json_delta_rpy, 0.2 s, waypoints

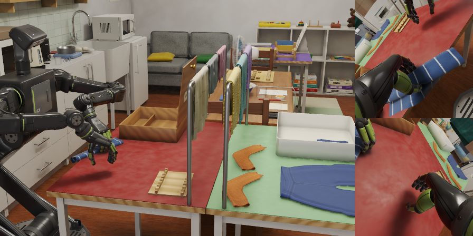R 471 -226 834, 0 0 -100, 76 65 0, 50, tips 15 14 125, 21 79 126, 4 80 125, -12 80 122, -27 82 109. L 360 -8 797, 2 -2 -100, -89 45 -3, 45, tips 15 -15 125, 21 -76 126, 4 -76 126, -13 -75 122, -28 -77 109. Base. Camera 1137 -1747 1527, -22 93 -30, 97 22 -1

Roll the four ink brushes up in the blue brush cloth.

{"right": {"position": {"x": 0.0, "y": 0.1, "z": 0.0}, "thumb": {"thumb_x": 0.0, "thumb_y": -0.3, "thumb_z": 0.0}, "index": {"index_x": 0.0, "index_y": 0.1, "index_z": 0.0}, "middle": {"middle_x": 0.0, "middle_y": 0.5, "middle_z": 0.0}, "ring": {"ring_x": -0.1, "ring_y": 0.4, "ring_z": 0.0}, "little": {"little_x": -0.2, "little_y": 0.7, "little_z": 0.0}}, "left": {"position": {"x": -0.3, "y": 0.2, "z": -0.7}, "rotation": {"roll": 0.0, "pitch": 0.1, "yaw": 0.0}, "grip": 0.36, "thumb": {"thumb_x": 0.0, "thumb_y": -8.1, "thumb_z": -1.0}, "index": {"index_x": 0.0, "index_y": 3.9, "index_z": -1.0}, "middle": {"middle_x": 0.0, "middle_y": 1.1, "middle_z": -1.1}, "ring": {"ring_x": 0.0, "ring_y": 4.9, "ring_z": -0.1}, "little": {"little_x": 0.0, "little_y": 4.7, "little_z": 0.0}}, "base": {"forward": -0.1, "left": 0.0, "turn_left": 0.0}}
